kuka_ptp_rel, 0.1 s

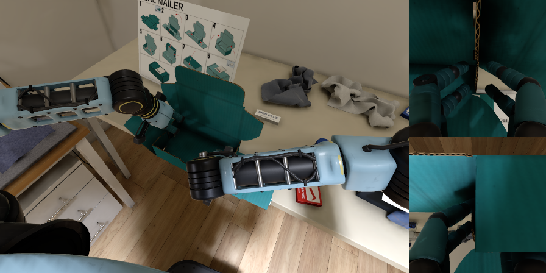R joints 86 -1 -109 106 45 -93 31, 420 60 810, 65 -9 -76, 14 99 0, 0, tips 19 -4 129, 19 8 130, -19 0 128, -19 -12 129. L joints 65 77 -75 128 59 -66 -42, 471 266 844, 47 -7 -88, 14 99 0, 22, tips 18 19 131, 19 -19 131, -19 -19 131, -19 19 131. Torso joints 610. Base. Head 20 52. Camera 122 27 1303, 58 21 -79, 34 -94 0

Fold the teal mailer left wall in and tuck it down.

R: SET_index({index_x 0.0, index_y 0.0, index_z -1.0})
L: PTP_REL {A1 0.42, A2 2.18, A3 1.01, A4 -0.54, A5 4.45, A6 1.01, A7 -2.43}
L: GRIP(35.1)
L: SET_thumb({thumb_x 0.0, thumb_y 3.5, thumb_z 0.0})
L: SET_index({index_x 0.0, index_y -3.3, index_z -0.1})
L: SET_middle({middle_x 0.0, middle_y -3.6, middle_z 0.0})
L: SET_ring({ring_x 0.0, ring_y 3.3, ring_z 0.0})
